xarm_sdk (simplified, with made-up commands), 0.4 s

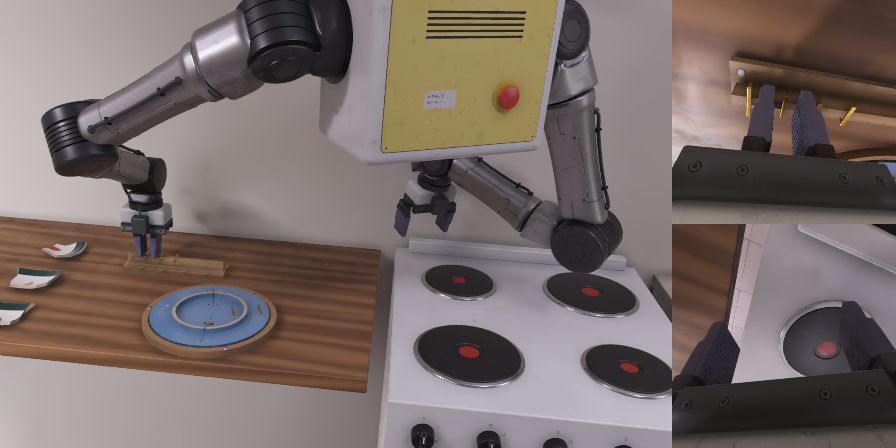R 293 -194 114, 21 3 -98, 1 -100 -3, 94. L 506 352 38, 0 0 -100, -50 -87 0, 20. Base. Camera -875 561 678, 84 -39 -38, -41 -91 5
right.set_servo_cartesian([292.8, -194.2, 114.4, -178.4, -12.3, 0.1])
right.set_gripper_position(850)
left.set_servo_cartesian([506.0, 352.0, 38.0, 180.0, -0.1, -29.7])
left.set_gripper_position(177)
base.move(0.0, 0.0, 0.0)

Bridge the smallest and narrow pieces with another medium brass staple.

right.set_servo_cartesian([292.6, -194.3, 114.4, -178.4, -12.2, 0.1])
left.set_servo_cartesian([505.1, 352.2, 37.0, 179.9, 0.0, -29.7])
left.set_gripper_position(0)
base.move(-0.1, -0.1, 0.0)
